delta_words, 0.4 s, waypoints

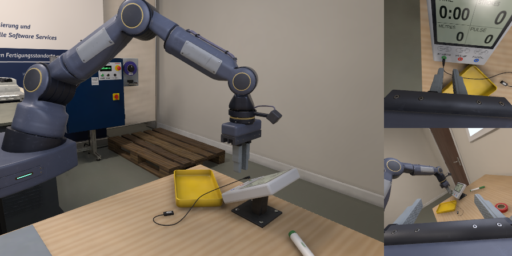R -327 62 406, 92 7 38, 33 34 -88, 110. L 138 284 671, 4 100 -3, -73 1 -69, 18. Camera 374, 1 26 96, 100 -3 0

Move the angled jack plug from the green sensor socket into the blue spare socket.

R right 0 tipaway 0 L right 11 down 9 away 4 tipnear 11 tipright 9
